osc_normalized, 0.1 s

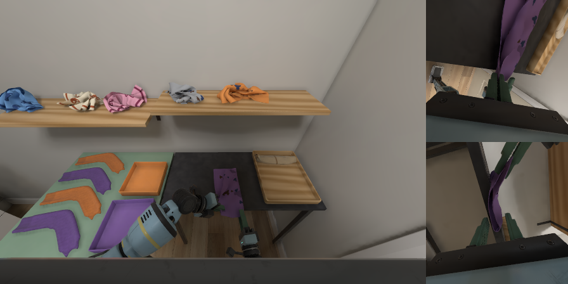R 374 -128 -4, 99 14 5, -5 -2 100, 36. L 386 -37 30, 17 -68 -71, 16 -69 70, 3. Base. Head 0 42. Camera 110 0 679, 74 0 -67, 0 -100 0

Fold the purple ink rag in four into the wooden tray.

[0.003, 0.001, 0.001, 0.000, 0.000, 0.000, 0.35, 0.000, 0.000, 0.000, 0.000, 0.000, 0.000, 0.93, 0.000, 0.000, 0.000, 0.000, 0.000]
